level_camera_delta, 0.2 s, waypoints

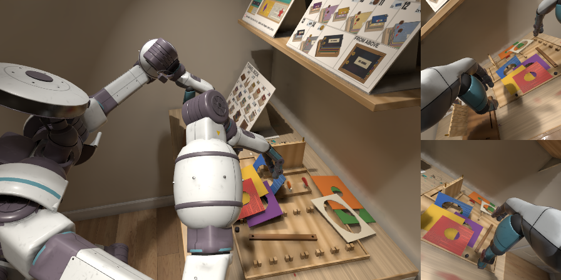R 85 505 600, 0 100 0, 99 0 16, 119, tips 21 -13 152, 30 130 154, 6 130 155. L -52 459 865, 0 100 1, -99 0 -13, 38, tips 21 -29 153, 30 -87 155, 6 -87 154. Base. Camera 746, -3 54 84, 100 5 0

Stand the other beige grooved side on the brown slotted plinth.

R500500500 L528511501502515499499t500500500i500500500m500501500
